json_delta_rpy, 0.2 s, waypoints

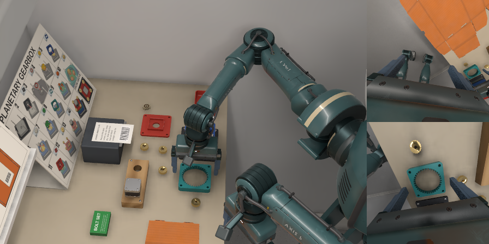R 292 -430 47, 0 0 -100, 80 -59 0, 106. L 410 -73 247, 0 0 -100, 0 -100 0, 110. Base. Camera 877 372 1268, -39 -58 -72, -84 54 2

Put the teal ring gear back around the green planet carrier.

{"right": {"position": {"x": -0.1, "y": -0.1, "z": -3.8}}, "left": {"position": {"x": 0.1, "y": 0.0, "z": -0.1}}, "base": {"forward": 0.1, "left": -0.1, "turn_left": 0.0}}
